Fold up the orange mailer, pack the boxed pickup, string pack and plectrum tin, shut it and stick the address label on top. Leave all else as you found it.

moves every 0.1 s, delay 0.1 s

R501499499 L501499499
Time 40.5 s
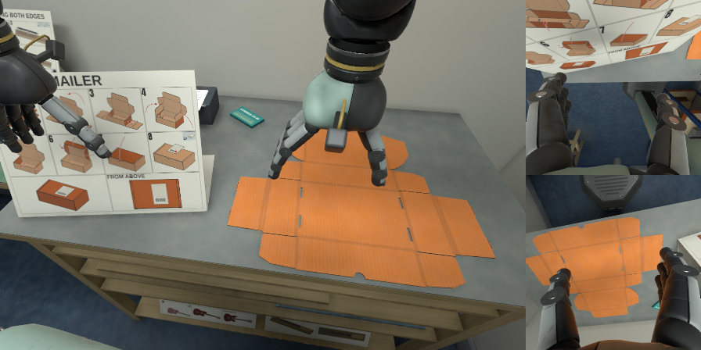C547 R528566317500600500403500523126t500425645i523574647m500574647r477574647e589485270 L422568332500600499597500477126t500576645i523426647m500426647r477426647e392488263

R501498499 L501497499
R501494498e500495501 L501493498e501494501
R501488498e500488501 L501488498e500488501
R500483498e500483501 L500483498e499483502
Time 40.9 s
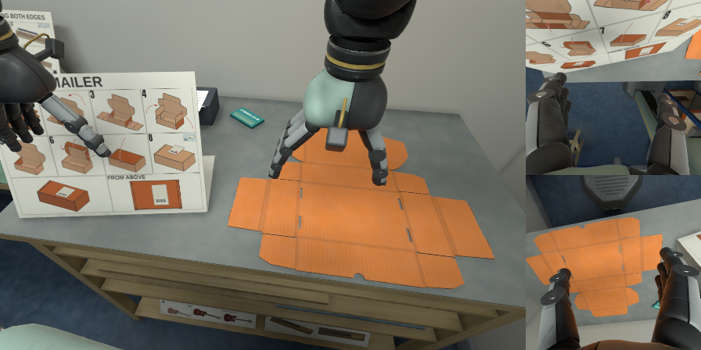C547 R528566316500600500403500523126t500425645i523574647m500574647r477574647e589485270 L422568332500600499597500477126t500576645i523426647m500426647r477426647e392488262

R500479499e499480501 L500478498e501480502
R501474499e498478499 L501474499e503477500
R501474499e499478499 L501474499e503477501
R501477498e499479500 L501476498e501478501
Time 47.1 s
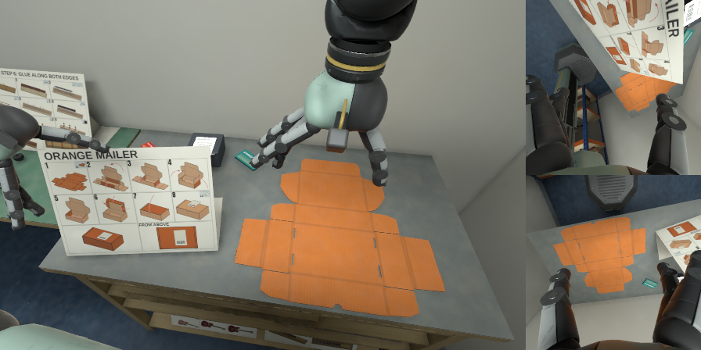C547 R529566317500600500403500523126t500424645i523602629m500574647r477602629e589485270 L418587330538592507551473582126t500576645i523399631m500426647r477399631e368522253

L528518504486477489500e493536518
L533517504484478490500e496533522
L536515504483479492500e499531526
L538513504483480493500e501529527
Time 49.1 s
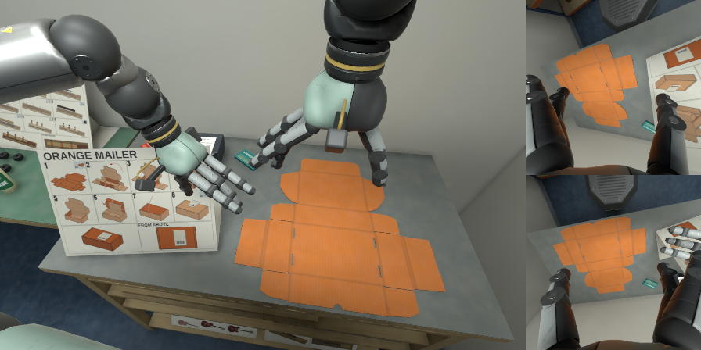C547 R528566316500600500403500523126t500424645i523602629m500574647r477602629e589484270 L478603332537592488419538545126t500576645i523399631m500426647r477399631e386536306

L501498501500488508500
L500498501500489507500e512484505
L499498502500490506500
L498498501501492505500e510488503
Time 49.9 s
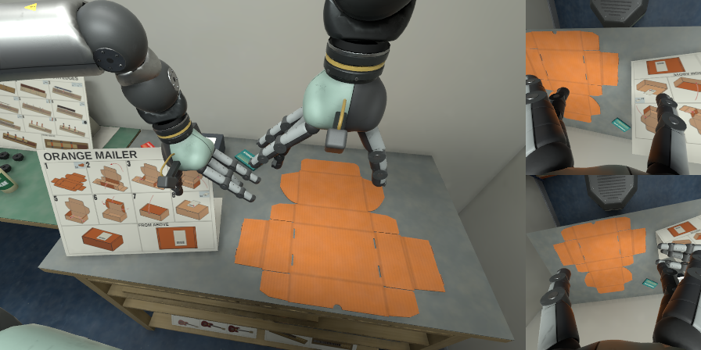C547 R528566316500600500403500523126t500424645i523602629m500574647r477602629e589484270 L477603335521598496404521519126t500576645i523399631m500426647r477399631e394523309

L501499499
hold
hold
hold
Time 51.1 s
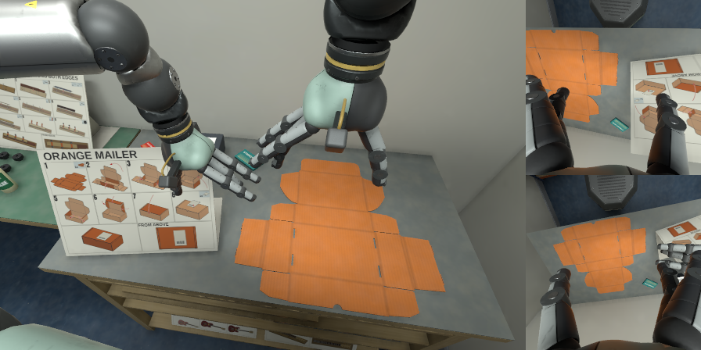C547 R528566316500600500403500523126t500424645i523602629m500574647r477602629e589484270 L477602335520598496404521518126t500576645i523399631m500426647r477399631e394523309

R529528517501499503500t500506500m500494500 L527514523497500496500t500494500m500506500
R537534522500499504500t500509500m500491500 L534519529496500498500t500491500m500509500
R537533522500500503500t500510500m500490500 L534520529496500501500t500490500m500510500e541501527
R534532520501500503500t500510500m500490500 L531521527498499502500t500490500m500510500e541501524
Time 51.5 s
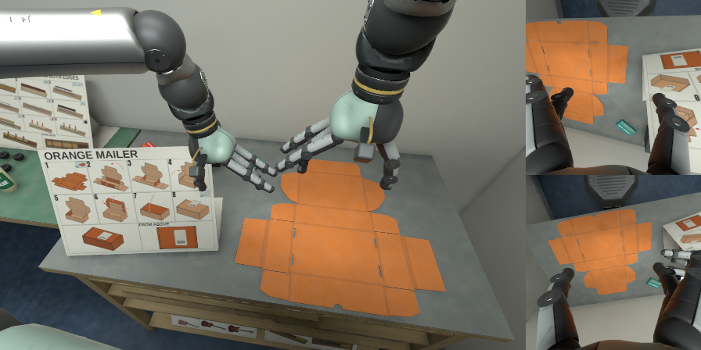C547 R540577324496600500403496522117t500432645i523602629m500566647r477602629e597491273 L488609345523597491404524517117t500568645i523400631m500434647r477400632e404524317

R533531519502499503500t500508500m500490500 L528520526501499501500t500492500m500510500
R532531518502499503500t500507499m500489499e517519506 L524521527503500500500t500493500m500511500
R533532519501499502500t500506499m500489499 L521522530503500499500t500494500m500511500
R533531521501500502500t500506500m500489500 L518522533503500499500t500494499m500511499
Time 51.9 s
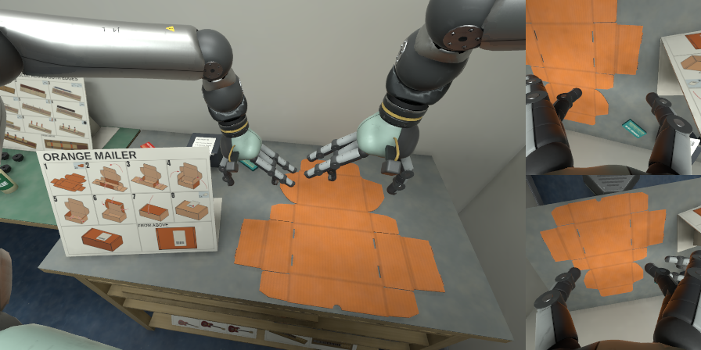C547 R554592334491600501403491521094t500441645i523602629m500553647r477602629e606499275 L500619358521597491404523517094t500559646i523400632m500447647r477400632e420527326

R533532521501500503500t500507500m500489496 L514523535504500500500t500493499m500511495
R533532520501499503500t500508500m500489491 L511523536504500501500t500492499m500511490
R533532520501499503500t500509500m500489487e514530509 L507521534503500501500t500492500m500511487
R532531520502499503500t500509497m500490488e512532510 L503511520t500491497m500510488
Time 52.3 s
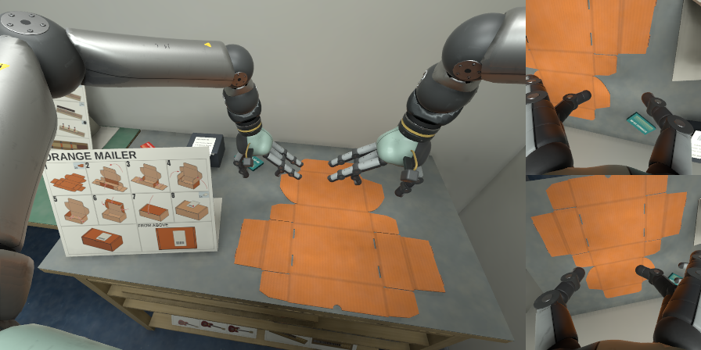C547 R569607343487599502403487520072t500448645i523602629m500538640r477602629e612509278 L505630373521598495404521518072t500552645i523400632m500462640r477400632e433533331

R533531520502500502500t500509494m500490492e511534510 Lt500491494m500510493
R532531519501500502500t500509491m500490496e507532511 L499499498t500491491m500510497
R532532519501499503500t500509489m500490499e503532512 L499499498501500500500t500491488m500510499
R533532521501499503500t500510488m500495500e500533513 Lt500490489m500505500
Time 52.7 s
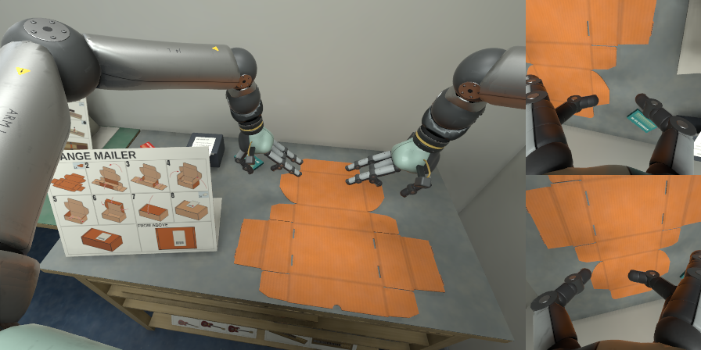C547 R583621353482598503403482519048t500460639i523602629m500526630r477602629e617523282 L506632377520598496404521518048t500540639i523400632m500474631r477400632e437535332

R530530520501500502500t500510492m500495500 Lt500490492m500505500
R518517512501500501500t500508496m500496500 Lt500492496m500504500
R505505502t500507499m500496500 Lt500493499m500504500
Rt500506500 Lt500494501
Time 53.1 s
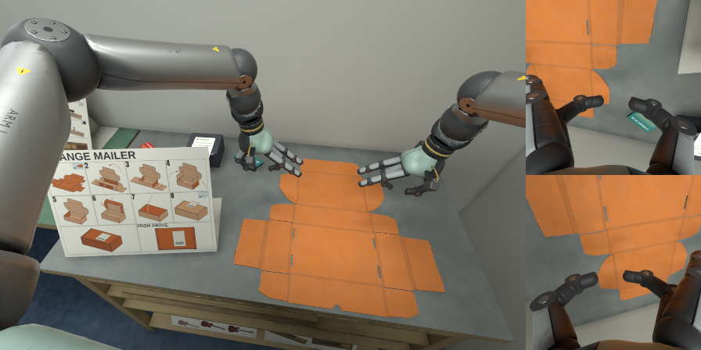C547 R593631360479598503404479518031t500471628i523602629m500520630r477602629e617534285 L506632377520598496404521518031t500529628i523400632m500480631r477400632e437535332

Rt500507500 Lt500494501
Rt500505500
Rt500504500 Lt500496500
Rt500499500 L499500500t500500499m500501499
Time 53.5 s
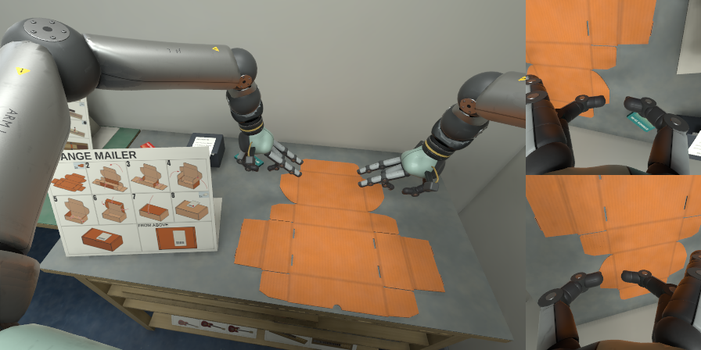C547 R594631360479598504404479518023t500477629i523602629m500518630r477602629e617534286 L506632377520598496404521518024t500523629i523400631m500482631r477400632e437535333

Rt500501499i500499501m500496498r500499501 L498500500t500498499i500499499m500505498r500499499
R499498498t500501500i500501500m500500501r500501500 Lt500499500i500497498m500500501r500497498
Ri500500501m500499500r500500501 Lt500499500m500501500
Rt500502500i500500499m500502501r500500499 Lt500498500m500498501
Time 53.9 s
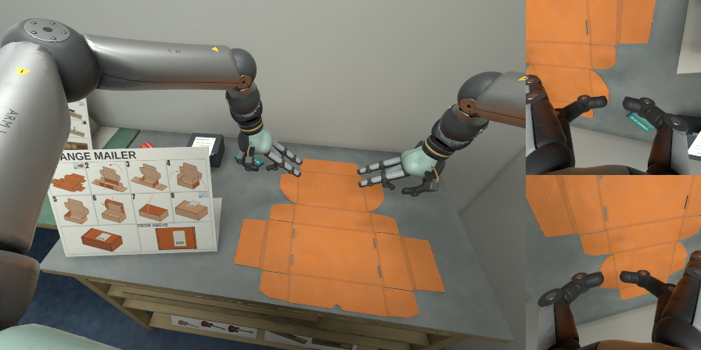C547 R593631360479598504404479518021t500478629i523603629m500517630r477603629e617534286 L505632377520598496404521518020t500522629i523399631m500484630r477399631e437535332

Rt500502500i500499500r500499500
Ri500501499r500501499 B498496501
Lm500499500 B492485505
B485472510
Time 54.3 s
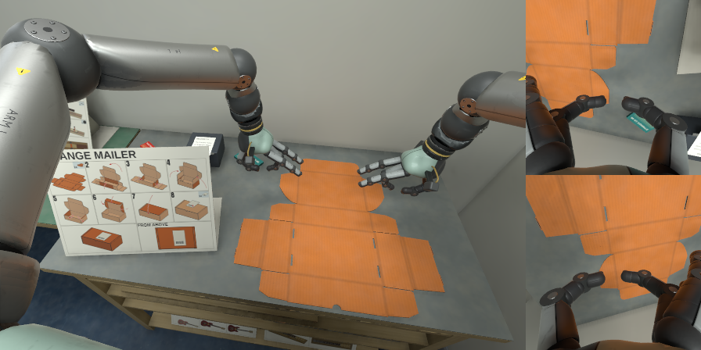C547 R594631360480598503404479518020t500480629i523602629m500518631r477602629e618534285 L506632377521598496404521518020t500520629i523398629m500483631r477398629e437535332

B480464513
B480463513
B483469510
B491483506
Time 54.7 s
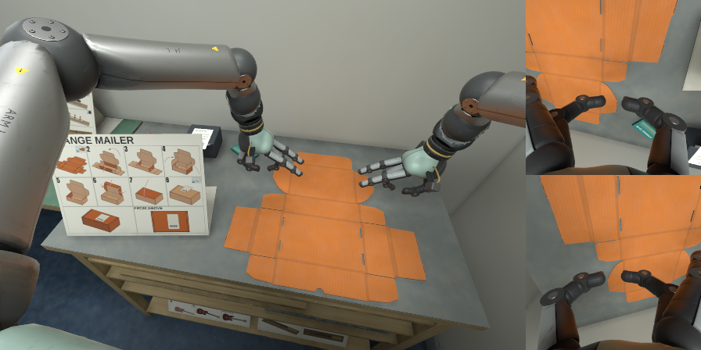C547 R593631360479598504404479518020t500480629i523603629m500518631r477603629e616534287 L505631377520598497404520518020t500520629i523397629m500482631r477398629e435535335

hold
hold
hold
hold
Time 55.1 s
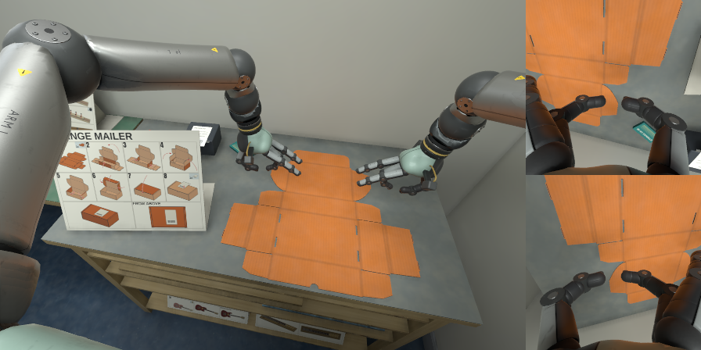C547 R593631360480598503404479518020t500480629i523603629m500518631r477603629e617534285 L505633378520598496404521518020t500520629i523397629m500482631r477398629e438535331

hold
hold
hold
hold
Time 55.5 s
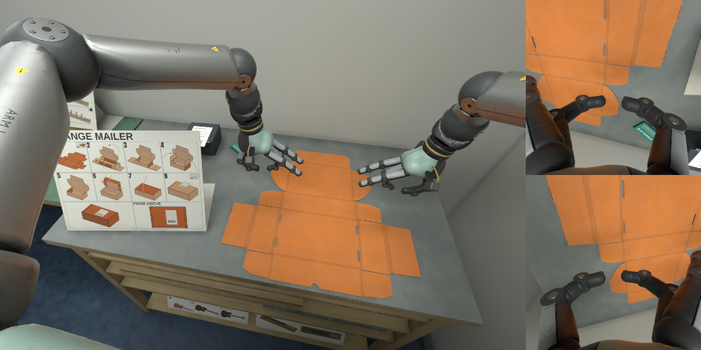C547 R593631360479598504404479518020t500480629i523603629m500518631r477603629e617534286 L505632378520598497404520518020t500520629i523397629m500482631r477398629e436535333

hold
R499502500 L498502500
R502517502 L498517502
R505533506 L498534505
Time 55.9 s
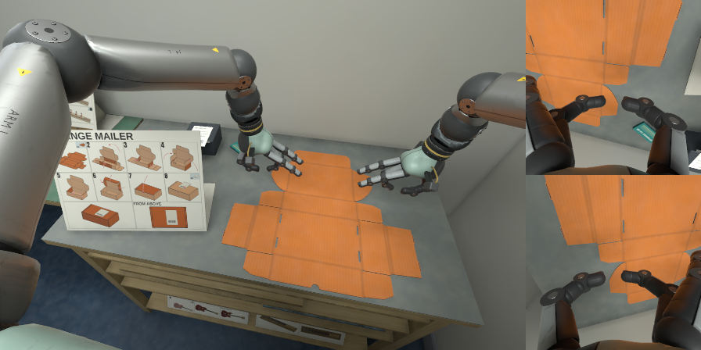C547 R594632360479598504404479518020t500480629i523603629m500518631r477603629e617534286 L505634378520598496404521518020t500520629i523397629m500482631r477397629e437535332

R505541509e488534515 L498543508
R504542510 L496544509
R504541508 L496542507500499499500
R503538505 L497540504
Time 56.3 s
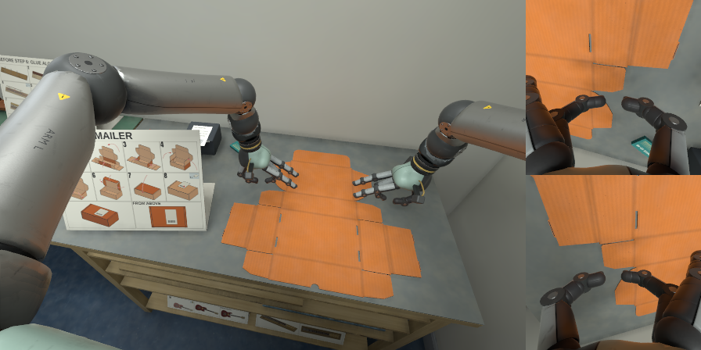C547 R596650365479598503404479518020t500480629i523603629m500518631r477603629e613546291 L504652381520598496404521518020t500520629i523397629m500482631r477397629e441546334

R501535501 L498536501e515523501
R500532499501499499500 L499532499
R500524499 L500524499
R499516499501500500500 L500517499
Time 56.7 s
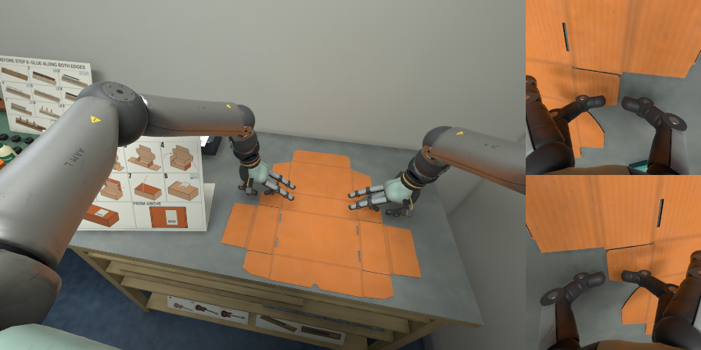C547 R597666366480598503404479517020t500480629i523603629m500518631r477603629e607558295 L503668382521598496404521517020t500520629i523397629m500482631r477397629e446556335

R499507499 L499508500
R499503498 L499504498
hold
R499503498t500499501 Lt500501502
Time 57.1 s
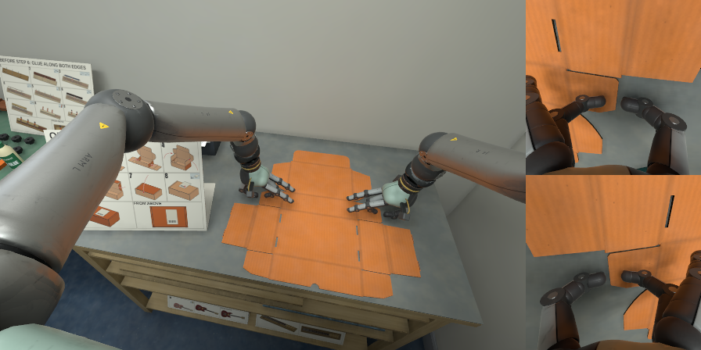C547 R597669367480598504404480517019t500481628i523603629m500518631r477603629e606561296 L503671383520598497404521517019t500519628i523397629m500482631r477397629e448559335

R498503498t500499502 L500503498
R493501500 L504501497
R487500501 L509500495
R487500500t500499502 L509500495t500501502
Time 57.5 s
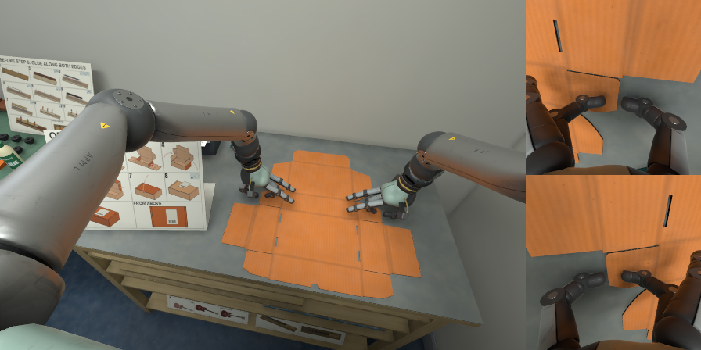C547 R596668367480598504404480517020t500481628i523603629m500518631r477603629e606561296 L504670383520598497404520517019t500519628i523397629m500482631r477397629e448559335

R491500499 L506500496
hold
L504500497
R494495499t500503501 L504494497t500498501
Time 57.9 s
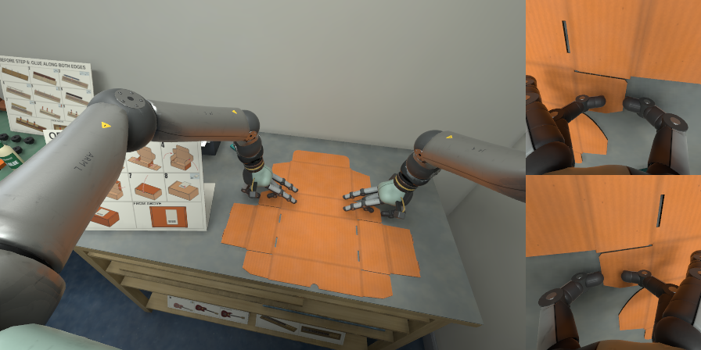C547 R594668368481598504404480518023t500478630i523603629m500518631r477603629e605561296 L506670382520598497404520517022t500522630i523397629m500482631r477397629e449559335

R493487499t500503500 L505487496
R491479500t500505499 L508479496t500496499
R487474500t500507497 L512473495t500494497
R480474500t500508496 L518473494t500492496
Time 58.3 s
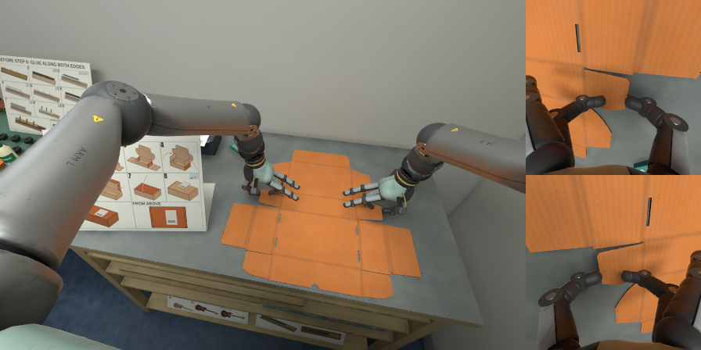C547 R592662367480598504404480518025t500475632i523603629m500518631r477603629e606557295 L507664381520598497404520517025t500526632i523397629m500482631r477397629e447556334

R474477502t500510495 L524477493t500490495
R469485503 L529484492t500490496
R468493503t500506497m500503500 L530493493499500499500t500494497m500497500
R475503499499493502500t500498501m500507500 L523502497499494499500t500502501m500493500
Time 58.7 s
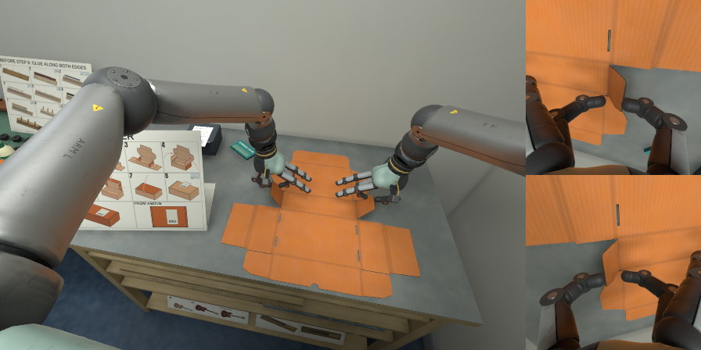C547 R584652370480598505404480518018t500482625i523603629m500518631r477603629e606551297 L516654381521598497404521517018t500518626i523397629m500482631r477397629e451551336

R483508495499486503500t500489504m500510500 L515507501499487498500t500511504m500490500
R485508491500484504500t500483507m500510500 L513507504500484496500t500517506m500490500
R484503493500485505500t500483505 L514507505500485495500t500519508e503509500
R481500493500486507500t500486503 L519502505501486493500t500515503e502509500
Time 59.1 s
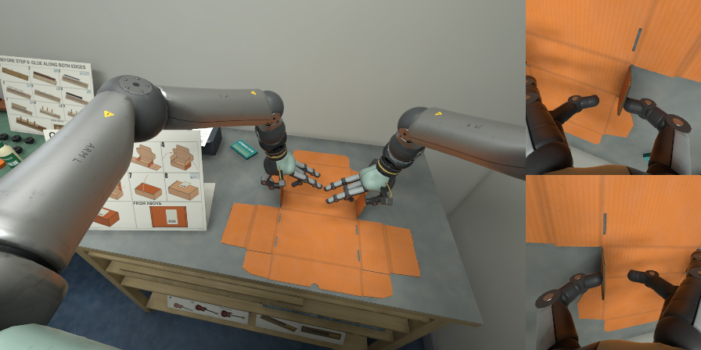C547 R576654367476597500403476499037t500474628i523603629m500528631r477603629e602552298 L523656381524597500403524498036t500525627i523397629m500472631r477397629e455554335

R476502493500488508500t500489502 L522501502501488491500t500512503
R476508495499493509500 L522508499501493490500t500508502
R478514499498496509500 L521514498502496491500
R483521500499498507500t500500499 L516520498502498493500t500501501
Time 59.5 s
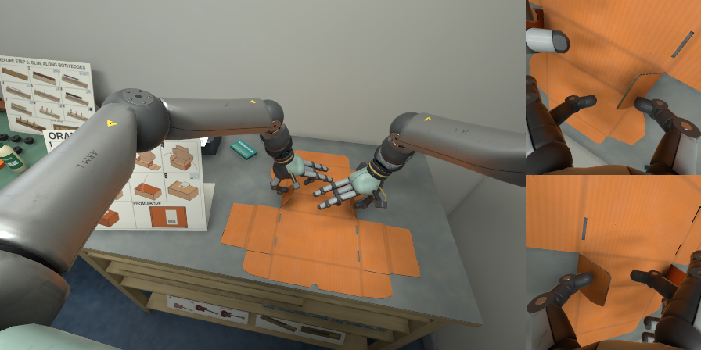C547 R566657366464593494408464485051t500461630i523603629m500530631r477603629e600554299 L533659383536593506408536485051t500539630i523397629m500470631r477397629e454559335

R488523499499500505500t500502499 L512522498501500494500t500499500
R494514498t500503499 L506515498t500497500
R497504498t500504500 Lt500496499
Rt500503501 Lt500496501
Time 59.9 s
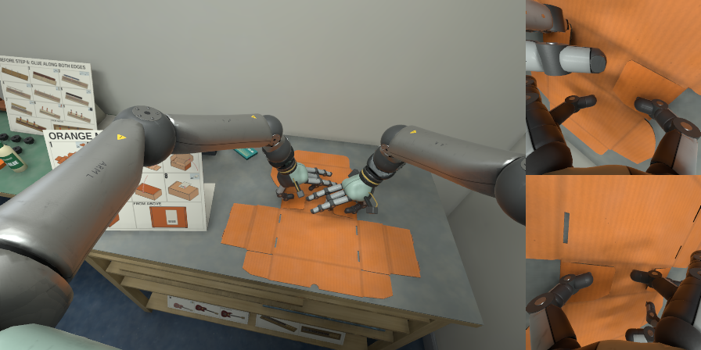C547 R562664367459591493410459485049t500463628i523603629m500530631r477603629e595562301 L537665383541591507411542484050t500538629i523397629m500470631r477397629e455566334

R498503498500500501500t500504501 Lt500496501
L501502499t500496502
Rt500504502
R499499498t500502501m500498500 L501498499t500498501m500502500
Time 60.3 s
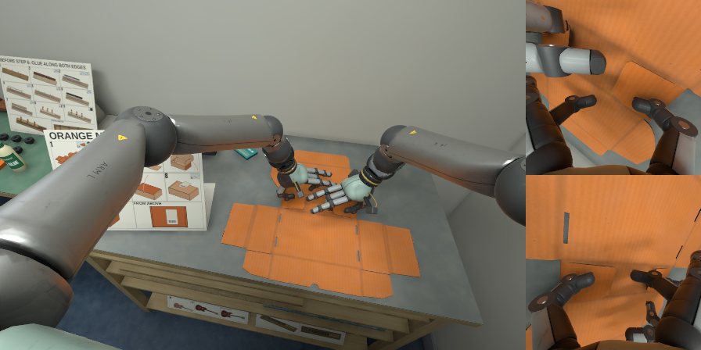C547 R562664367460591494410459485047t500466629i523603629m500530631r477603629e595562301 L537666383541591507410542484047t500534629i523397629m500470631r477397629e456566334

R503482497t500505501m500495500 L495481500t500495500m500505500
R511464496500501500500t500508500m500491500e517473497 L486461501500501501500t500493499m500509500
R519454496501503497500t500510500m500489500 L477452499500503504500t500490499m500511500
R525457493501504494500t500506500m500495500 L471456494499505506500t500494499m500505500e486465502
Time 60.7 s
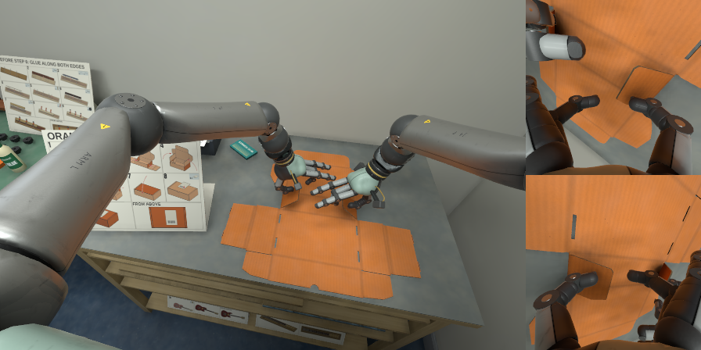C547 R565654365460591494410460486036t500471630i523603629m500525631r477603629e599556298 L534655383540591506410540486036t500529629i523397629m500476631r477397629e451561333

R529468486500507493500m500495500 L466469485499507507500m500505500
R530480479500510492500t500502499 L464483476499509508500t500498500m500502500
R528493470500511493500t500502499 L464495468499510507500t500498500
R524501462500510494500t500504499 L466501463500510506500t500497500
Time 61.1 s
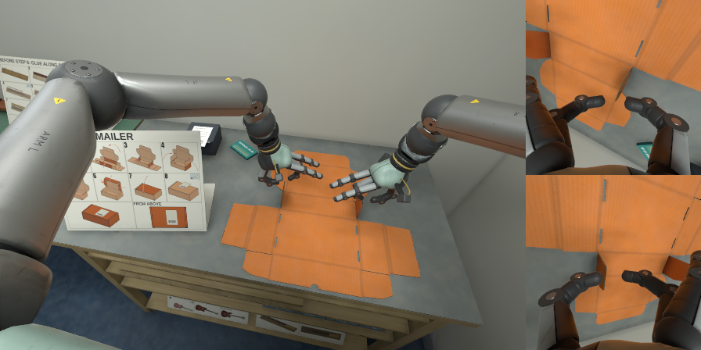C547 R578642359470595499405470497025t500476630i523603629m500519631r477603629e612544292 L519644376531595502405531496025t500524629i523397629m500481631r477397629e440548334

R515507456500508495500t500500499m500498499 L470506458500508505500t500500499m500501499e474496495
R508511453500506497500t500503498i500497503m500494497r500497503e528501473 L473510455499507504500t500498499i500502502m500505498r500502502e476498494
R504513452499505498500t500502500i500500501m500501500r500500501 L477513454499506503500t500499500i500499500m500501500r500499500e478503495
R503514452499504499500t500502500m500498500 L478516454500505502500t500499500i500499500m500501500e479507494
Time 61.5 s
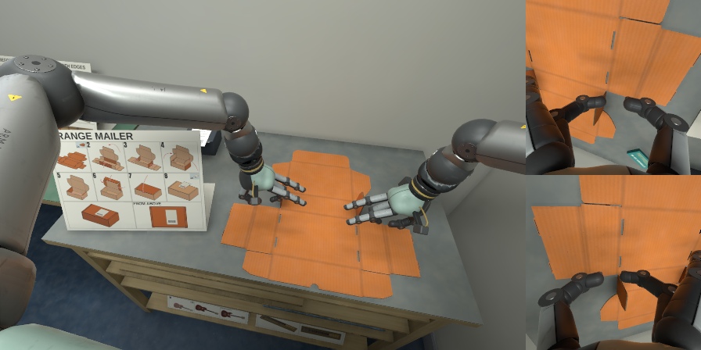C547 R584646341476597503403476508019t500478628i523602630m500515629r477602630e627543278 L506647357525597499403525508021t500523629i523398630m500484630r477398630e427546332

R502515452499504499500i500501499m500503502r500501499 L479517454500504502500t500497500m500498501e480509494
R502515452500504498500m500502501 L479515454500504502500e481509494
R502516455500504498500t500501500i500502498r500502498 L480516455500504502500t500498500e484507495
R502520460499504499500 L481520458500504501500e488511496
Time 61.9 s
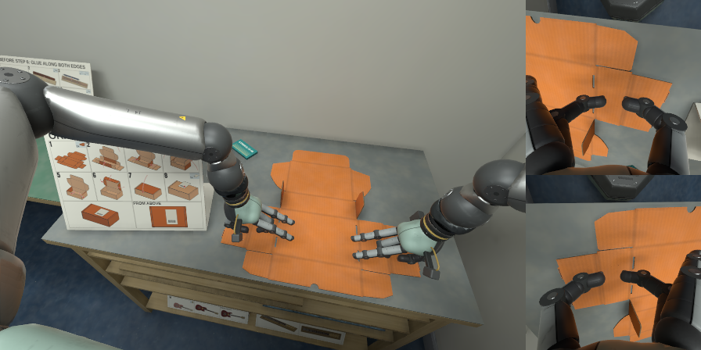C547 R586653320479598504403479514020t500480629i523601631m500517631r477601631e637546265 L497654337522598498403522514020t500520629i523397629m500483630r477398630e417549329

R501527475 L487527472499503501500
R500531489 L494533487
R500528497500500500500e499525501 L498531496
R499520499e499520501 L499522499e507511502
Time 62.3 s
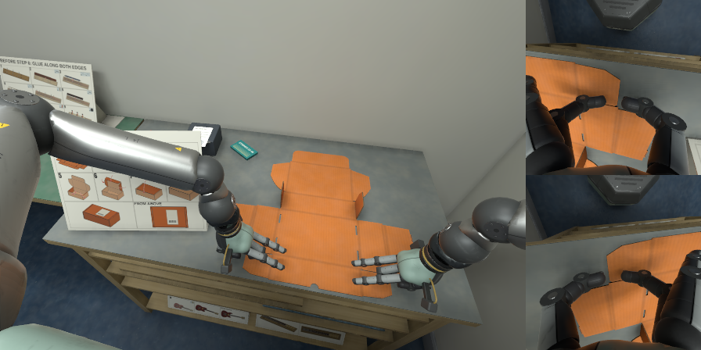C547 R586666311479598503404479517020t500480629i523601631m500518631r477601631e640552261 L493667327520598496404521517020t500520629i523397629m500482630r477398630e414556328

R500509499 L500510499e503505501
Le501504500
hold
Rt500499501
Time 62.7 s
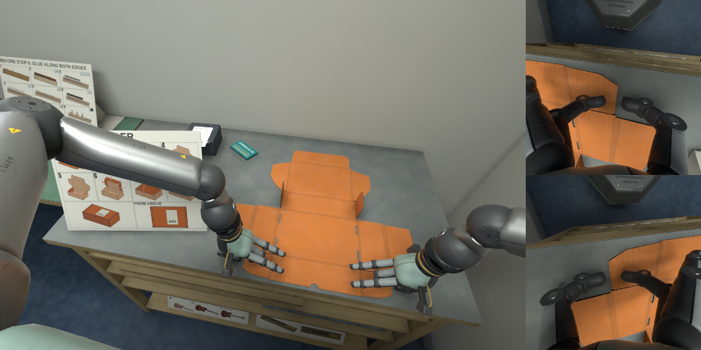C547 R587669312480598504404479517019t500481628i523601631m500518631r477601631e640556261 L493671328520598497404520517019t500520628i523397629m500482630r477398630e416559329

R498501499 L501503498
R492501500t500499502 L506502497499501499500t500501502
R487500501 L511501496498501499500
R488500501 L511501497498501499500
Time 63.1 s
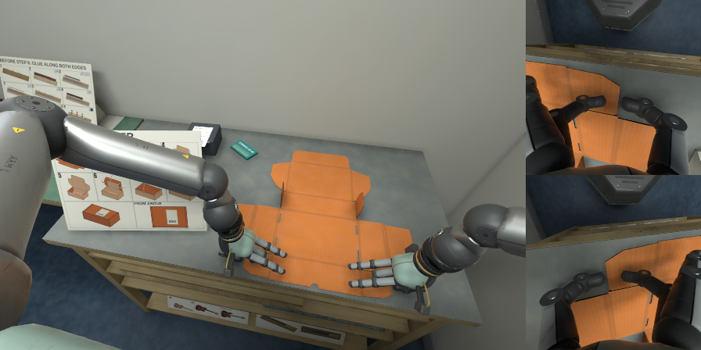C547 R585669312480598504404480518020t500480628i523601631m500518631r477601631e640556262 L494670327519598496404520518019t500520628i523397629m500482630r477398630e417559329

R492501501 L507501498t500500502
R493501500 L506502498
R494500500t500503501 L505501498t500497502
R494495500t500504501 L505495498t500496502
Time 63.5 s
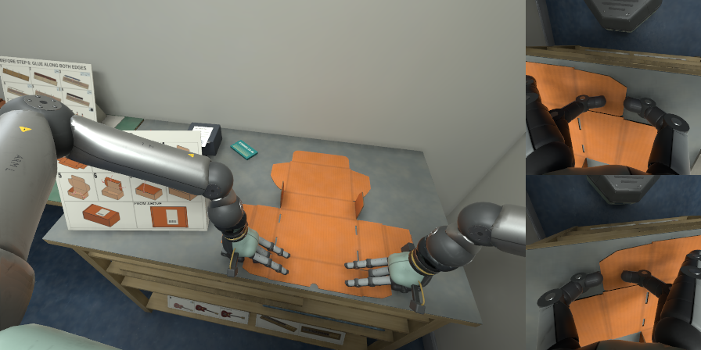C547 R583669312481598504404480518024t500477629i523601631m500518631r477601631e639557264 L496670327519598495404520518023t500523629i523397629m500482630r477398630e419559330

R493488500t500506501 L506488498t500495501
R491479501t500508499 L508480497t500493499e505488502
R487474501t500510497 L512474496500500499500t500491497
R481474502t500512495 L518474495t500489495
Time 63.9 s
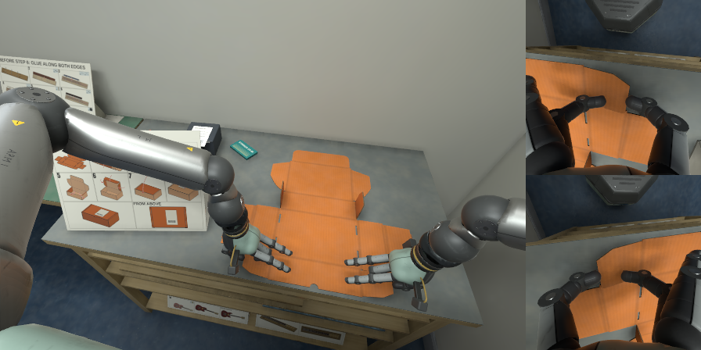C547 R582662312480598504404480518027t500473633i523601631m500518631r477601631e639554262 L497664326519598494404520518026t500527633i523397629m500482630r477398630e419556330

R474477504t500513494 L524477494t500487494
R469485505t500515493 L530484493t500485493
R467493505500498502500t500511495m500503500e487497521 L533492493499499498500t500488494m500496500
R475503501500492502500t500502500m500507500e490500517 L526502497499494498500t500496499m500493500
